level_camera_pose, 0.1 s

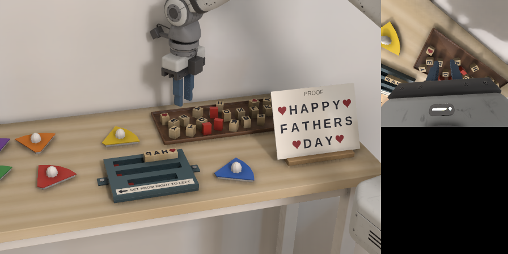R -9 677 1315, 0 100 1, 59 0 80, 28. Base. Camera 743, 1 50 87, 100 -1 0
R498669579500600501559500580028 B500500500

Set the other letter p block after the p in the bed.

R498669577500600500526500597028
